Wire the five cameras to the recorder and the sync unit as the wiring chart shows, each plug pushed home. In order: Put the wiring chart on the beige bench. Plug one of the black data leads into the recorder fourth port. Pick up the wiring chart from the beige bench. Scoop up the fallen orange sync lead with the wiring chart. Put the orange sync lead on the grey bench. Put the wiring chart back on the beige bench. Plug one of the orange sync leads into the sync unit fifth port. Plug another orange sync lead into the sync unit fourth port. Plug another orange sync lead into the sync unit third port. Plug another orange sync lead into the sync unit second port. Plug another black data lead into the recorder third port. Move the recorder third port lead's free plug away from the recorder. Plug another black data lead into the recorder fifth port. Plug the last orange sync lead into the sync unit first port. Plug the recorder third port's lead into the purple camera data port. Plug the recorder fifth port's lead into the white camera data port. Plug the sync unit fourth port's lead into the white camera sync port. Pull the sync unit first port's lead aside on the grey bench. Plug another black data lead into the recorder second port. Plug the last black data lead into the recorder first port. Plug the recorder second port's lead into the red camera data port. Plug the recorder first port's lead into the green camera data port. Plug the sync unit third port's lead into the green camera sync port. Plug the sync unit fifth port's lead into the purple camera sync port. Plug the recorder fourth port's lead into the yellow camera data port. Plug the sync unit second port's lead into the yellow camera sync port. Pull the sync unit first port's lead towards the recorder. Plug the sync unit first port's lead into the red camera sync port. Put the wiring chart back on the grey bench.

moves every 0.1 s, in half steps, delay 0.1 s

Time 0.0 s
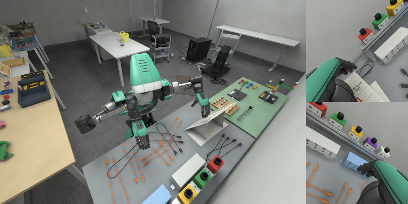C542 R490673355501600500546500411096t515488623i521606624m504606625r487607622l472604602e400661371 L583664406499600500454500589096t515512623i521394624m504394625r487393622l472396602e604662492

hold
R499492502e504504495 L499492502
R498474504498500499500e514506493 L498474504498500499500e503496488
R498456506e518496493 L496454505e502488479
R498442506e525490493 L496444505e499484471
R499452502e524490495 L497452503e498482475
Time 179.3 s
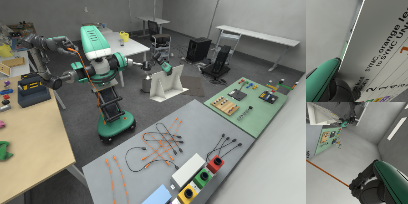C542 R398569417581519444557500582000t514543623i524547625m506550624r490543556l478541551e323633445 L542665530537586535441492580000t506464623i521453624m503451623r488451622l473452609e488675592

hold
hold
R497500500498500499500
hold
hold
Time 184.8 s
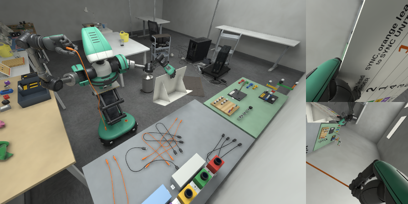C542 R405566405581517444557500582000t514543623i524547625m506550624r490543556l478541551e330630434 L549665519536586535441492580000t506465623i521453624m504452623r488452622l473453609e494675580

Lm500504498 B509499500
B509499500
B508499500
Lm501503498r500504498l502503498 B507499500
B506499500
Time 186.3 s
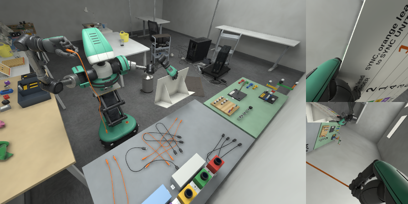C542 R408566398581517444557500582000t514543623i524547625m506550624r490543556l478541551e334630426 L553665512536586535441492580000t506464623i521453624m504452623r487452622l473453608e499675573

B507499500
Lm501503499r502506497l501503499 B508499500
B509499500
B509499500
Lm500505497 B510499500
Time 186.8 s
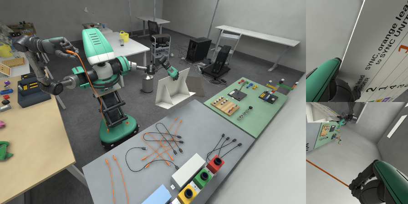C542 R410566395581517444557500582000t514543623i524547625m506550624r490543556l478541551e336630423 L555665508536586535441492580000t506464623i521452624m504451624r487452622l473453609e500675569

B511499500
B511498500
Li498517491m501502499r501505497 B511498500
B511499500
B512499500
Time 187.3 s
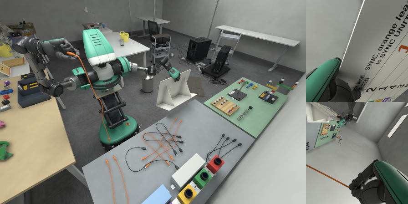C542 R413566390581517444557500582000t514543623i524547625m506550624r490543556l478541551e339630419 L557665504536586535441492580000t506464623i521452624m503452623r488452622l473453609e503675565

Li498518490m501504497 B511498500
B511498500
B511499500
Lm500506497 B510499500
B509499500
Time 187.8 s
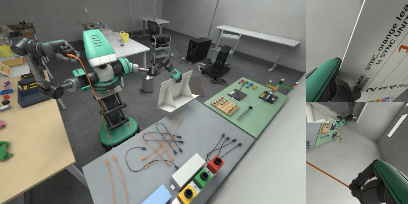C542 R415566385581517444557500582000t514543623i524547625m506550624r490543556l478541551e342630414 L560665499536586535441492580000t506464623i521452624m505451623r487452622l473453609e506675560

B508499500
Lm500504498 B508499500
B507499500
B506499500
Lm501503498 B504499500
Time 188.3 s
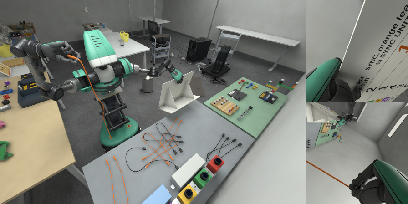C542 R418566382581517444557500582000t514543623i524547625m506550624r490543556l478541551e344630410 L562665495536586535441492580000t506464623i521452624m504452623r487452622l473453609e508675556

B503500500
hold
hold
Lm500505497 B501499500
B502499500
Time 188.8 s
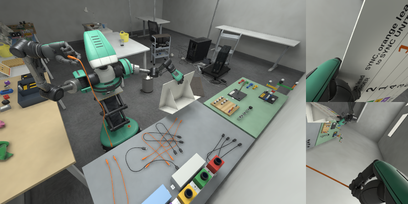C542 R419566381581517444557500582000t514543623i524547625m506550624r490543556l478541551e344630409 L563665494536586535441492580000t506464623i521452624m504451623r487452622l473453609e509675555

B503499500
Lm501503499 B504500500
B506500500
B507499500
Lm500505497 B507499500
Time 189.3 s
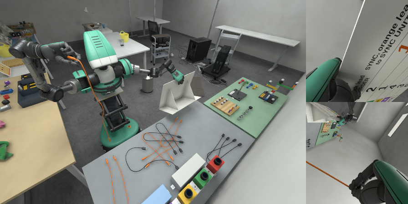C542 R419566379581517444557500582000t514543623i524547625m506550624r490543556l478541551e345630407 L564665493536586535441492580000t506464623i521452624m504451623r487452622l473453609e509675554

B508499500
B509499500
Lm501503499 B510498500
B511499500
B511499500
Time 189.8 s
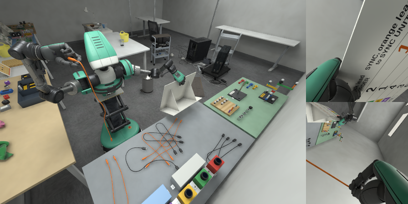C542 R421566376581517444557500582000t514543623i524547625m506550624r490543556l478541551e347630404 L566665489536586535441492580000t506464623i521452624m504452623r487452622l473453609e511675550

Lm500505497 B511499500
B511498500
B512498500
Lm501503498 B512498500
B511499500
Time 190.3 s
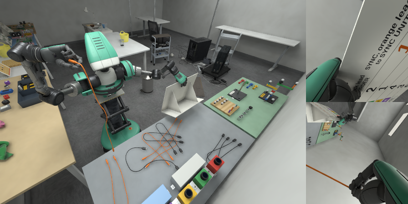C542 R424566371581517444557500582000t514543623i524547625m506550624r490543556l478541551e350630399 L569665484536586535441492580000t506464623i521452624m503452623r487452622l473453609e514675545

B511499500
B510499500
Lm500505497 B510499500
B508499500
B508499500
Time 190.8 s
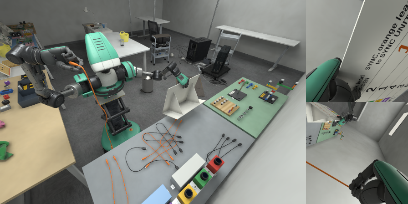C542 R427566366581517444557500582000t514543623i524547625m506550624r490543556l478541551e353630394 L571665479536586535441492580000t506464623i521452624m504451623r487452622l473453609e517675540

Lm501503499 B507499500
B506499500
B505499500
Lm500505497
B502500500
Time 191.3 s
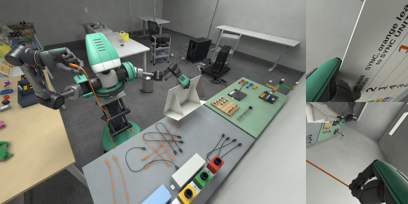C542 R428566363581517444557500582000t514543623i524547625m506550624r490543556l478541551e354630391 L573665476536586535441492580000t506464623i521452624m504451624r487452622l473453609e518675538

hold
Lm501503498r502506497 B501500500
B502500500
B503499500
Lm500505497r500504498 B504499500
